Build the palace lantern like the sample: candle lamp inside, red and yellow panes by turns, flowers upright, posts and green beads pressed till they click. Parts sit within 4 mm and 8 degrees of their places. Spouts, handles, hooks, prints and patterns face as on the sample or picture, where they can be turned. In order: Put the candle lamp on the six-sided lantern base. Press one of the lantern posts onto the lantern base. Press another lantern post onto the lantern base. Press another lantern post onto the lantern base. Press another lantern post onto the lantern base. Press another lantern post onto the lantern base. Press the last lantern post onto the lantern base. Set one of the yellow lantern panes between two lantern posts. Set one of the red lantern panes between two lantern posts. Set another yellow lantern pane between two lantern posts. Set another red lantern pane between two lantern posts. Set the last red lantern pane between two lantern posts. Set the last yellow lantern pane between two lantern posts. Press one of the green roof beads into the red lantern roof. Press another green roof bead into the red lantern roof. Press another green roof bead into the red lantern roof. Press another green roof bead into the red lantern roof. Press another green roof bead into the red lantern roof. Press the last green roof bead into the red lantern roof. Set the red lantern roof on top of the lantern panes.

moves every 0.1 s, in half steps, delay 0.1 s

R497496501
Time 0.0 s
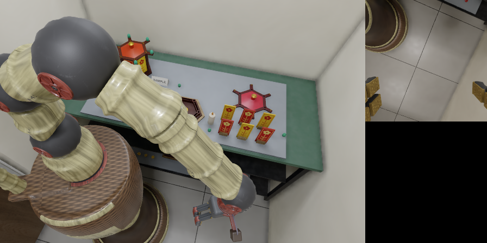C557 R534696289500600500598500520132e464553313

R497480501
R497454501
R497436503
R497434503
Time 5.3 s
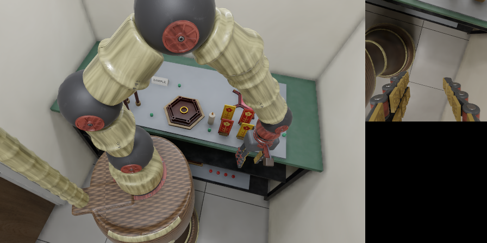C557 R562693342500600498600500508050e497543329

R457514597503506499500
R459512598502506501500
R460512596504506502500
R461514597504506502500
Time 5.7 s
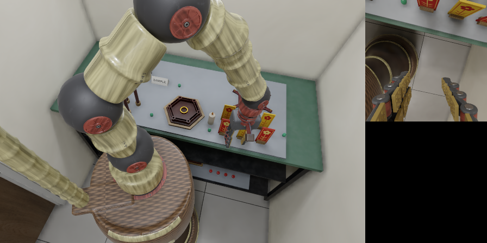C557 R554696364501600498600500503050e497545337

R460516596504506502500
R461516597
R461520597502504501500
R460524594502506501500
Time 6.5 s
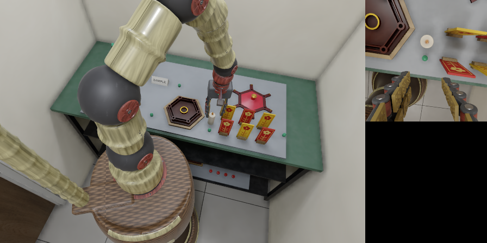C557 R538709404501600499600499495050e500555361

R491534522504502502500
hold
R500496496
hold
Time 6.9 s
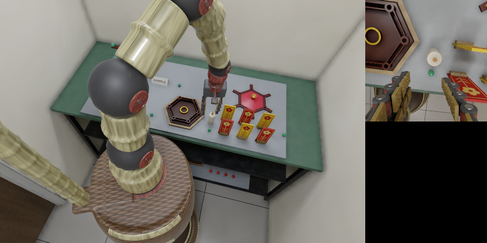C557 R536715409500600499600500493050e501557365

hold
hold
R501498498
R503498497
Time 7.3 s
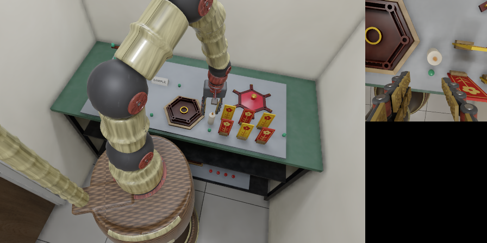C557 R536715409500600500600500494050e502558365

hold
hold
hold
R516502524500514500500
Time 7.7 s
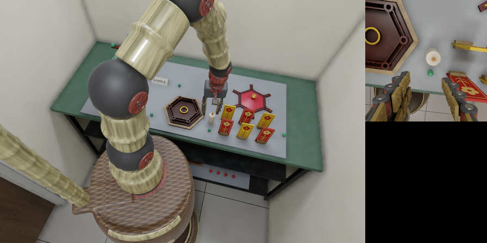C557 R537715409500600500600500493050e502558365

R530508547500528500500
R523524538500520500500
R508540512
R498550495
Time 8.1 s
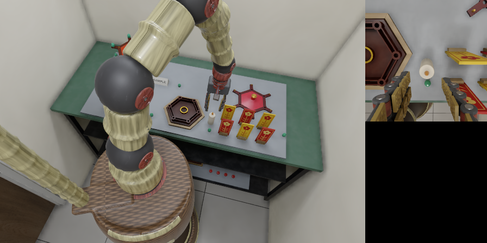C557 R541719416499600499598500481050e507564371

R498552495
R497554497
R497554497501502498487
R499538497
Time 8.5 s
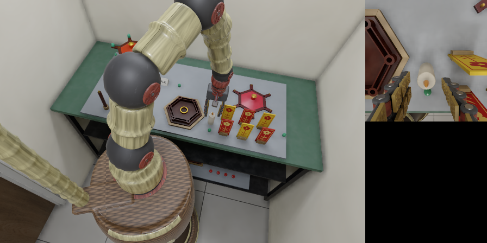C557 R541732416500600500598500480050e511572377

R499520497
R499504497
hold
R499496497500498500461
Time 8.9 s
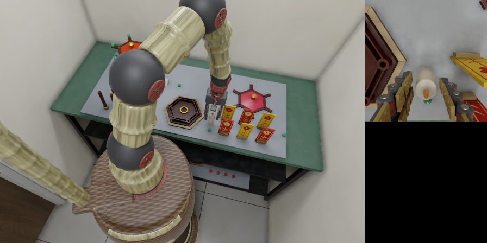C557 R541736416500600500598500480037e512574378

hold
R498496499
hold
hold
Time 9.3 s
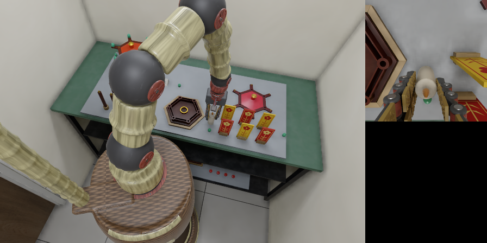C557 R541736416500600500598500481030e512574378

hold
R499492497
R496470500
R488446503
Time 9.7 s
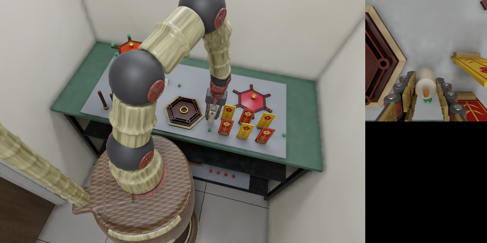C557 R541736416500600500598500481030e511572377

R460434513
R431438525
R412460534
R403486539
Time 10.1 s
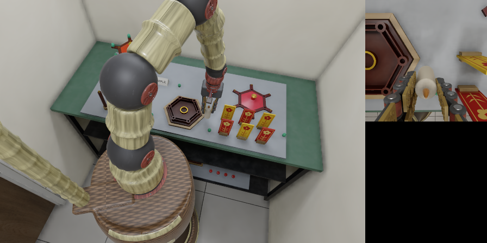C557 R531723420501600500598499481030e500564375

R399504540
R403510539
R422520530
R447524519
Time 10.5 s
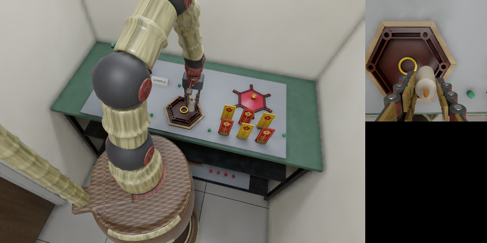C557 R509725430501600499598499481030e490565382

R475516507
R493504501
R499498497
hold
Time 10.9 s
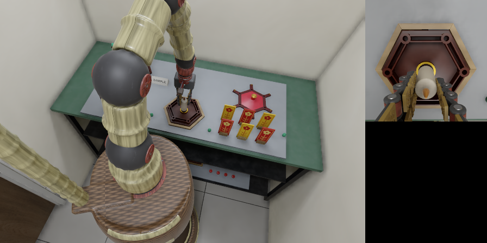C557 R505728431500600500598500481030e489567383

hold
hold
hold
R497496497
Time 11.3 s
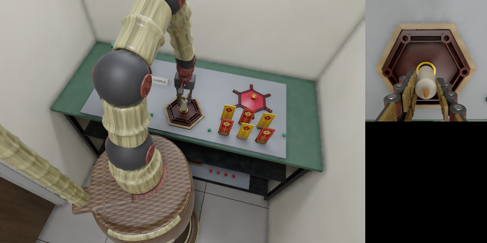C557 R505728431500600500598500481030e489567383

hold
hold
hold
R499500497
R500504500
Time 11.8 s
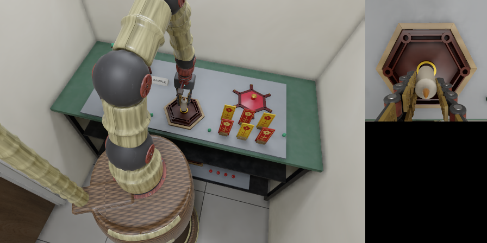C557 R505728431500600500598500481030e489567384

R500506500
R498508499
R499508497
R499508497
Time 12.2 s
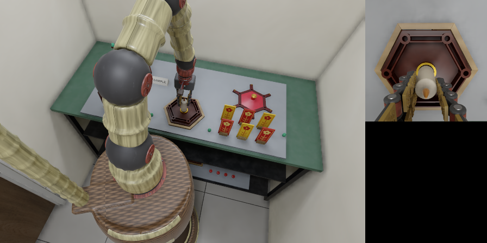C557 R505730431500600499598500481030e489569385

R499506497
R497508497
R497508497
R497508497
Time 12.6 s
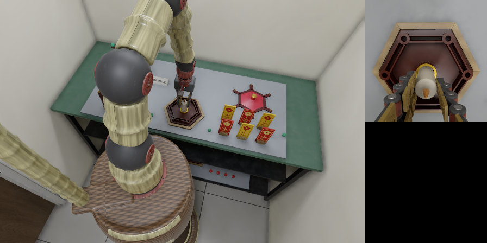C557 R505732431500600500598500481030e489570386

R499508497
R497510497
R499496497
hold
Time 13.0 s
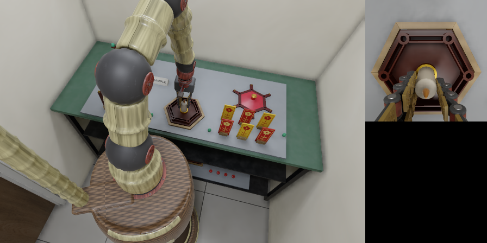C557 R505733431500600500598500481030e489571387

hold
hold
hold
hold
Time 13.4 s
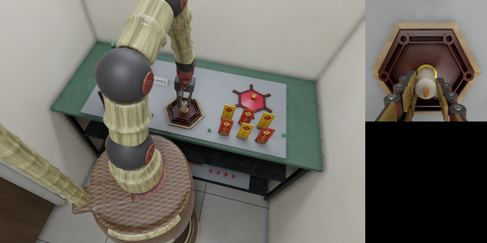C557 R505733431500600500598500481030e490570386

R499496497500502500520
hold
hold
hold
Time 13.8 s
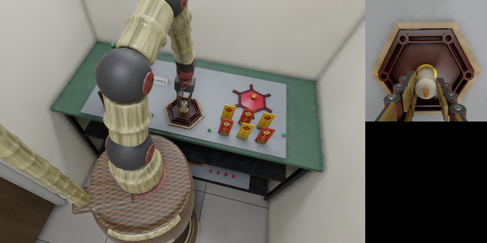C557 R505733431500600500598500480031e490570386

hold
hold
hold
hold
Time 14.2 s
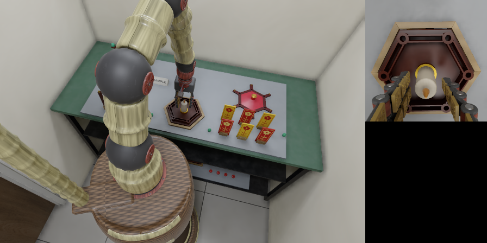C557 R505733431500600500598500480050e490570386

R499480497
R499450497
R496422498
R489404500
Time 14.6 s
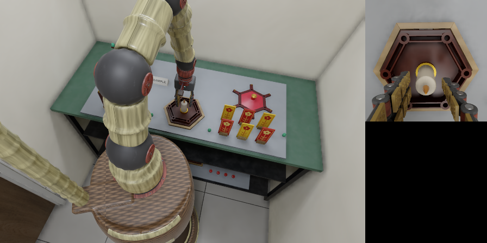C557 R505726431500600500598500480050e488564381

R468412504500500500482
R434438511
R410468518
R398486520
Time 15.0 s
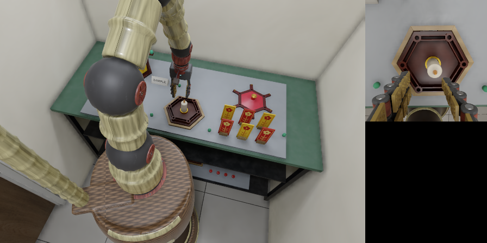C557 R493710434501600500598499480046e479556375

R396494519
R396494519
R397494517
R397494517
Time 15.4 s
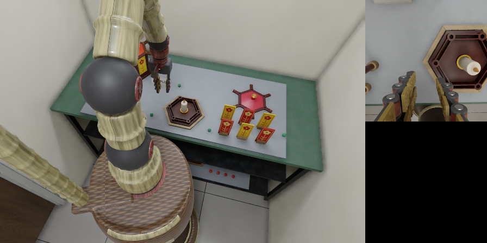C557 R473709438501600500598499480032e468556376

R397496517
R396496519
R403496520
R417496517
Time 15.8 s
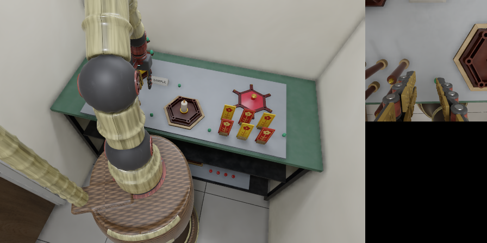C557 R451709442501600500598499480032e458557379

R443496511
R475496502
hold
hold
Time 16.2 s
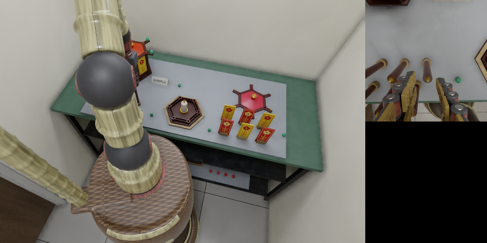C557 R440709445501600500598499480032e454558380

hold
hold
hold
R502498501
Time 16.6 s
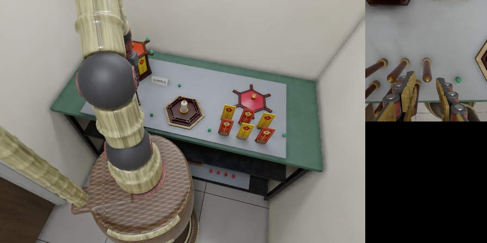C557 R441709445500600500598500480032e454558380

hold
R504496500
hold
hold
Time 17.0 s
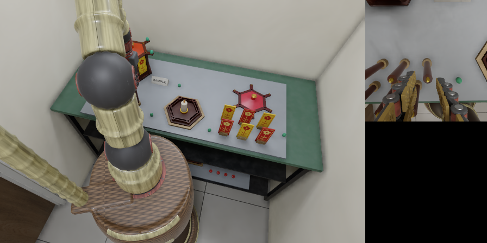C557 R441709445500600500598500480032e454558380

R504522495
R505546493
R504558495
R503552499503500499491
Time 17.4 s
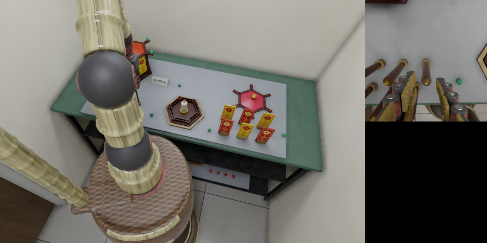C557 R441715444500600499598500480032e454563385

R503536497
R502518496
hold
R503500497
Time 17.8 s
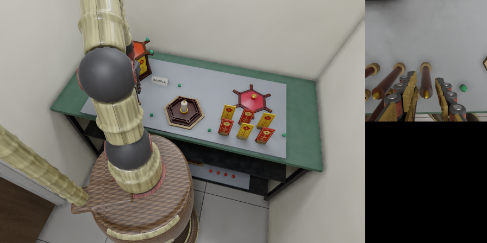C557 R441723444501600500598499480023e453566387

hold
R503498499499500502477
hold
hold
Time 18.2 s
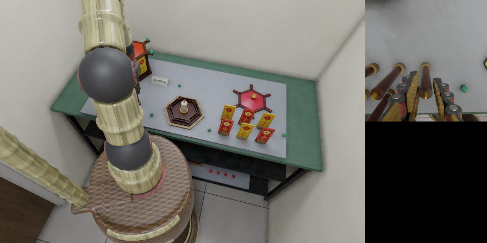C557 R441723445500600500598500480016e453566387

hold
hold
hold
R501482498
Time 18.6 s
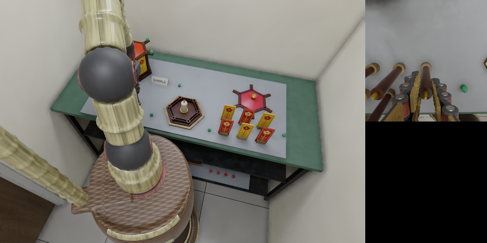C557 R441723444500600500598500480016e453566387

R503458497
R519436495
R545426491
R569428486
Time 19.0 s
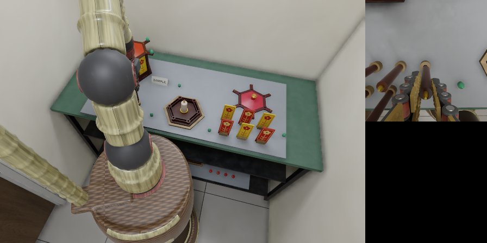C557 R444714444500600501598500480015e457559380

R586438482
R592448482
R593456481
R595460481
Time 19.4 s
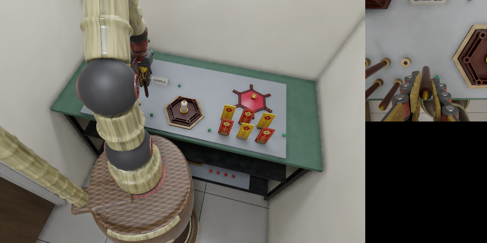C557 R462701440499600501598501480015e466551371

R597462480
R598464478
R598464478
R600468479
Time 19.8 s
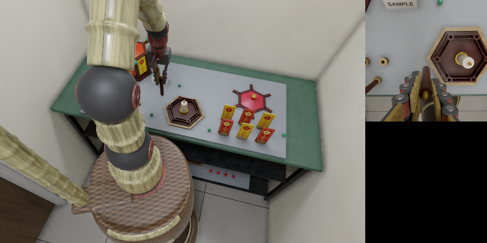C557 R483693436499600501598501480015e474547364

R600474479
R600486479
R602496480
R597514480
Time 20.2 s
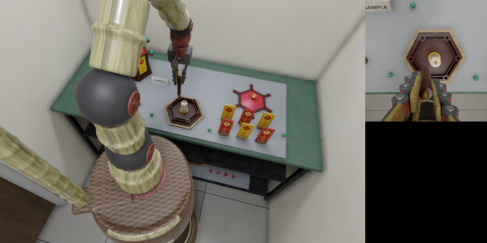C557 R504689431499600500598501480015e482546361

R590536482
R574562484
R553582488
R530586491
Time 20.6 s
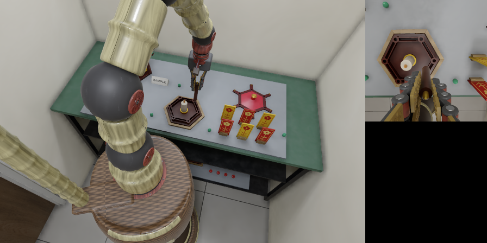C557 R522699428499600500598501480015e492553368

R511574494
R502548496
R497520497
hold
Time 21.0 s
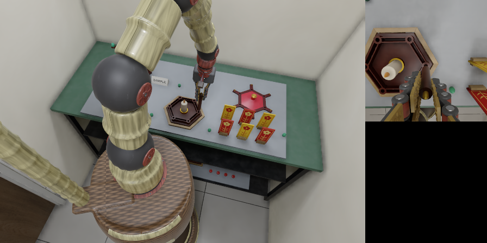C557 R525713427500600500598500480015e496559373

R499498497
hold
R501500498
R499504497
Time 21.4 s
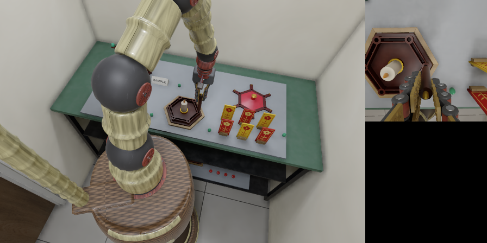C557 R525713427500600500598500480015e496559374

R497508497
R497508497
R499508497
R498508499
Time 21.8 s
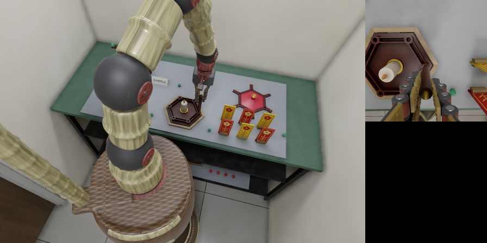C557 R525716427500600500598500480015e497560375

R498508499
R499506497
R499506497
R499508497
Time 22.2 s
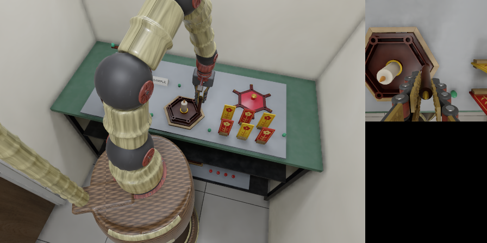C557 R525718427500600500598500480015e497562376

R499508497
R498508495
R498512495
R496516494
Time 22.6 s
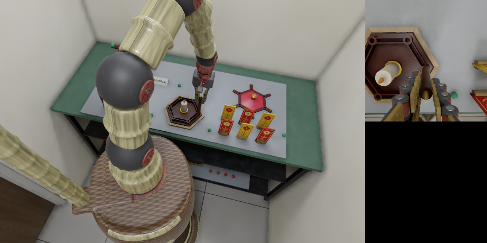C557 R525719427500600500598500480015e498563377

R497520492
R497524492
R499498497
hold
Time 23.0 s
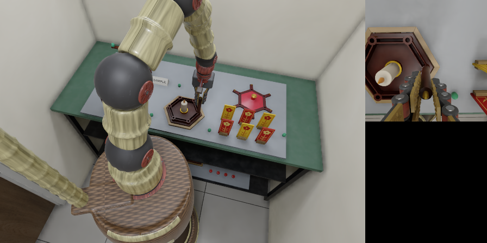C557 R525720427500600500598500480016e498563377

hold
hold
hold
hold
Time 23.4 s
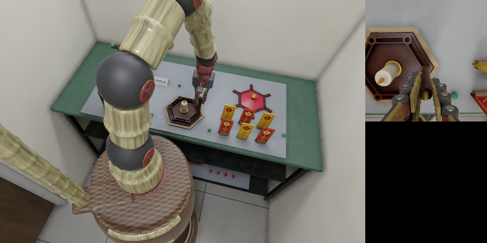C557 R525720427500600500598500480015e498563377

R498496495500500500514
hold
hold
hold
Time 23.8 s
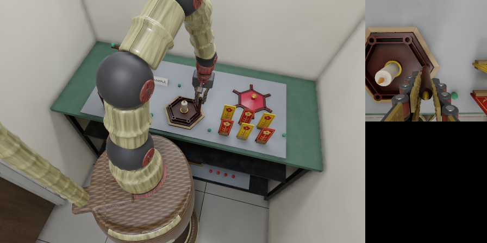C557 R525720427500600500598500480016e498563377

hold
hold
R498496499
hold
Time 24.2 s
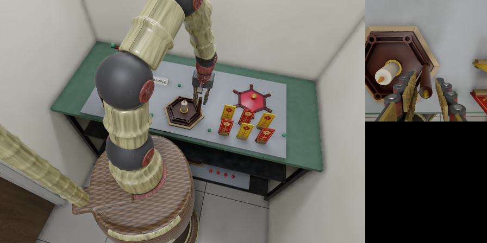C557 R525720427500600500598500480030e498563377

R498484499
R499456497
R499424497
R498404499
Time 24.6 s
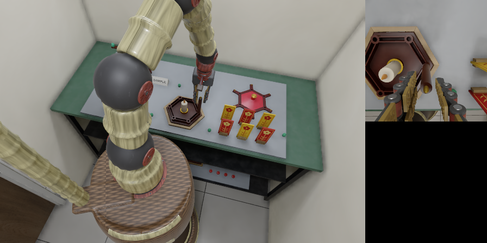C557 R525711427500600500598500480030e495557372

R484404497500500500503
R454424500
R425454499
R406486502
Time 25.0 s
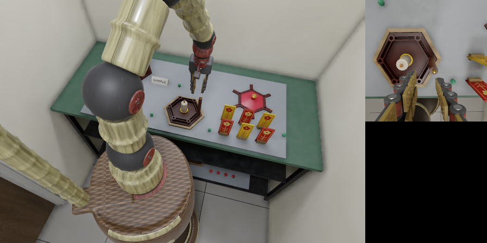C557 R516695427500600501598500480030e486548363

R398506500
R396514499
R396514499
R397514498
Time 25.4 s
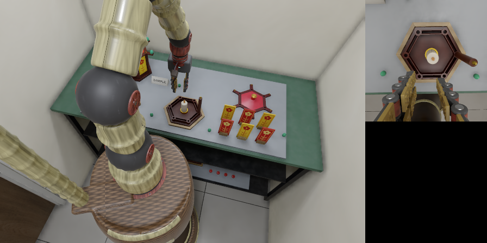C557 R494698428501600500598499480033e477548363

R397514498
R396516499
R396516499
R396516499
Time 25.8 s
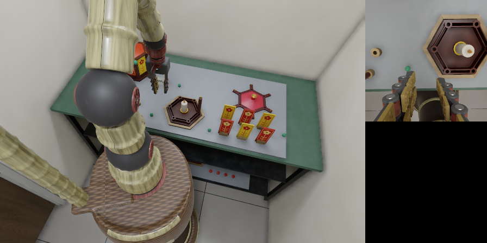C557 R472702428501600500598499480033e468549365

R397514498
R397514498
R398516500
R398516500
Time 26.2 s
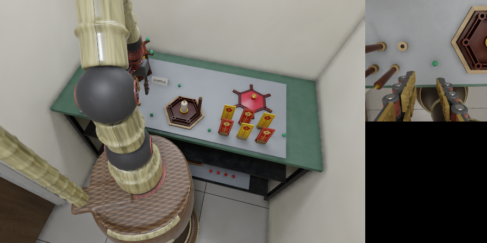C557 R446706429501600500598499480033e459551368

R402514500
R413512500
R435510501
R468504499
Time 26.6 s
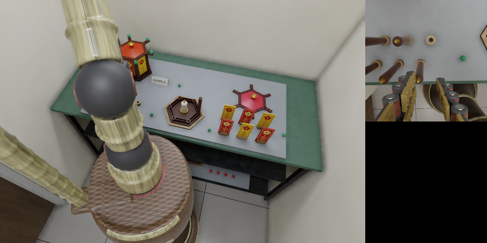C557 R429708429501600500598499480033e449554371

hold
hold
hold
R501498498500500500500
